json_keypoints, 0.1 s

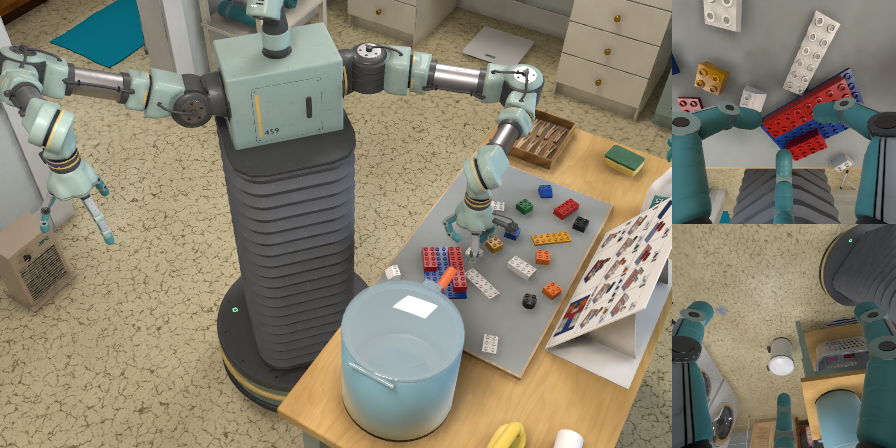R 322 -478 339, 0 0 -100, 0 100 0, 142, tips 0 -82 147, 71 41 147, -71 41 147. L 421 356 91, 0 0 -100, 95 -32 0, 53, tips 0 39 138, 28 -16 133, -28 -16 133. Base. Camera 1473 -262 1426, -66 18 -73, 28 96 -1
{"right": {"points": [322.1, -478.1, 459.1, 321.7, -558.7, 338.8, 321.9, -396.6, 339.4], "thumb": [0.0, -81.8, 146.7], "index": [70.7, 40.7, 146.7], "middle": [-70.7, 40.7, 146.7]}, "left": {"points": [421.4, 356.0, 211.1, 455.8, 344.3, 91.2, 387.0, 367.5, 91.1], "thumb": [0.0, 39.1, 138.0], "index": [27.8, -15.9, 132.7], "middle": [-27.6, -15.9, 132.8]}, "base": [0.0, 0.0, 0.000]}

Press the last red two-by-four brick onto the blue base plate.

{"right": {"points": [320.3, -478.0, 459.4, 320.0, -558.7, 339.1, 320.2, -396.6, 339.6]}, "left": {"points": [397.6, 430.3, 222.4, 427.6, 413.5, 102.4, 367.4, 447.1, 102.5], "thumb": [0.0, 32.4, 133.4], "index": [27.4, -15.6, 133.0], "middle": [-27.7, -16.3, 133.1]}}
